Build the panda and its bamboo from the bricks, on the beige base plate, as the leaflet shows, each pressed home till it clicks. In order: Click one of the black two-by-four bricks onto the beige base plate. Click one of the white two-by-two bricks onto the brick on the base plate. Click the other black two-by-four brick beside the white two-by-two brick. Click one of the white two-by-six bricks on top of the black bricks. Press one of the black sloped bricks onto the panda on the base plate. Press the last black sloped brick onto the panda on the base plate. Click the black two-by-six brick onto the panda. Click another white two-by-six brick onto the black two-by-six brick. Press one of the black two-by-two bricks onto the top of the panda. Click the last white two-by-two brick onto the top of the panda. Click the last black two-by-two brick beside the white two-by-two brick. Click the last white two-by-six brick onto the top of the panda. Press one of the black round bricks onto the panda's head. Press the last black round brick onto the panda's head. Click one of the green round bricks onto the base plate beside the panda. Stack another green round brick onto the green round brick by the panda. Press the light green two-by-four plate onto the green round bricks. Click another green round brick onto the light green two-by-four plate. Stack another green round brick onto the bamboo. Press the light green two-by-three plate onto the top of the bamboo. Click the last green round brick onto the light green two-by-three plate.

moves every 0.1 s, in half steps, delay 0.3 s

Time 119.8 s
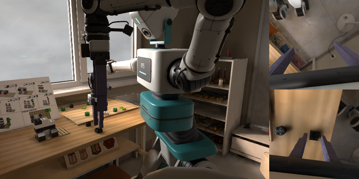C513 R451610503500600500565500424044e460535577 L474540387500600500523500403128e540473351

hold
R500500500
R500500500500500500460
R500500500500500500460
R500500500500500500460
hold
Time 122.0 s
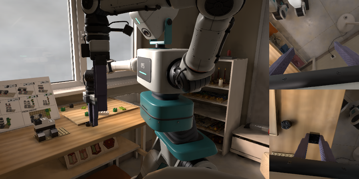C513 R441602501501600500566499425031e458531574 L474540387500600500523500403128e540473351

R407460486
R407462486500498502500
R405466487
R404468485
R409476486e475482443
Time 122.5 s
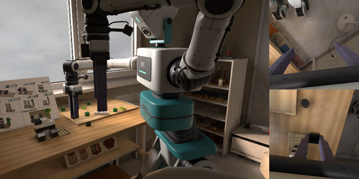C513 R416590497501600500566499425031e451526563 L474540387500600500523500403128e540472351

R415486487e479486443
R436504492e485496456
R461522494
R482532499
R494530499500498502500
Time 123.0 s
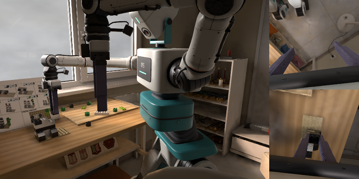C513 R393585494501600500567499426031e444523548 L474540387500600500523500403128e540473351

R500518500
hold
hold
hold
R498504498
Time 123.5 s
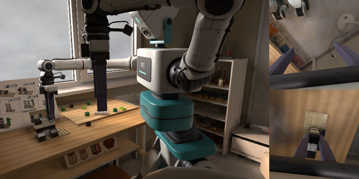C513 R391591494500600500567500426031e444526547 L474540387500600500523500403128e540473351

R495508497500502500500
R498512498
R500514500
R500518500
R500522500
R500524500
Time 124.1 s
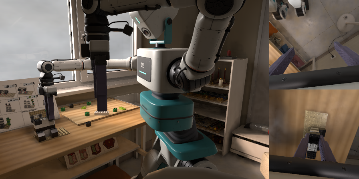C513 R390593493500600500567500425031e444527546 L474540387500600500523500403128e540473351

hold
hold
R500510500
R500502500500500498514
R500500500
hold
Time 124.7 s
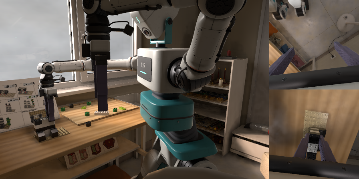C513 R390594493500600500567500425031e444527546 L474540387500600500523500403128e540473351

hold
hold
hold
R502480502
R505462505
R516456522500504502500
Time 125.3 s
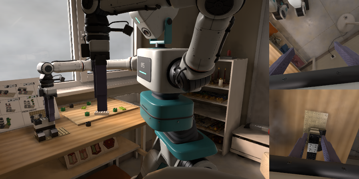C513 R390594493500600500567500425045e444527546 L474540387500600500523500403128e540473351

R531462542500510500500
R546474564500518500500e529488579
R557490578500522500500e539494591
R562504583500524498500e549500593
R564510585500524498500
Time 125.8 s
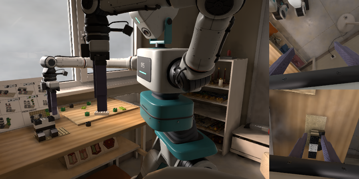C513 R395585499500600500563500422045e447524557 L474540387500600500523500403128e540473351

R564514585500524498500
R564518585500526498500
R562520583500526498500
R562522583500524498500
R562524583501524496500
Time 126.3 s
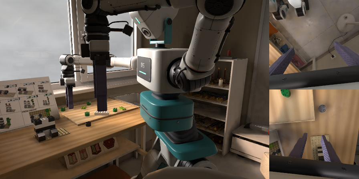C513 R412586522499600500543500410045e464525581 L474540387500600500523500403128e540473351

R562524583502524498500
R561526581500524498500
R561528581500524498500
R559530580502524498500
R557534576502524500500
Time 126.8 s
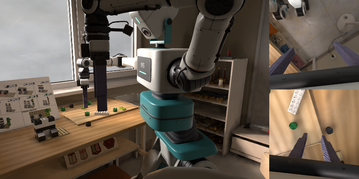C513 R429592545499600500521500402045e487525597 L474540387500600500523500403128e540473351

R549536565500524500500
R538536551500520500500
R521532531500514500500
R508526513
R503516504
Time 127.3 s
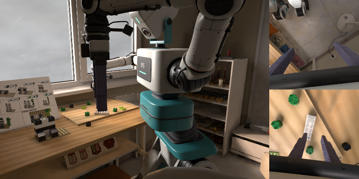C513 R444601565500600500499500400045e508521604 L474540387500600500523500403128e540473351

hold
R500500500
hold
R500500500
R500510500
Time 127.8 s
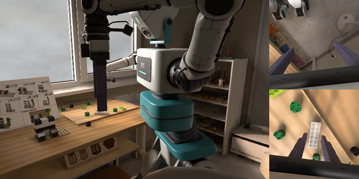C513 R446606568500600500495500400045e510521604 L474540387500600500523500403128e540473351

R500522500
R498530500
R500530500
R500518500
hold
R500500500
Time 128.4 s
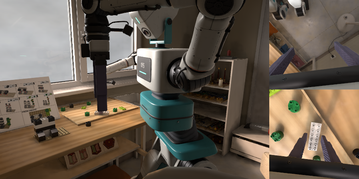C513 R446612568500600500495500400045e508521604 L474540387500600500523500403128e540473351

R500500500500500500460
R500500500500500500460
R500500500500500500460
hold
hold
hold
R500500500500500500460
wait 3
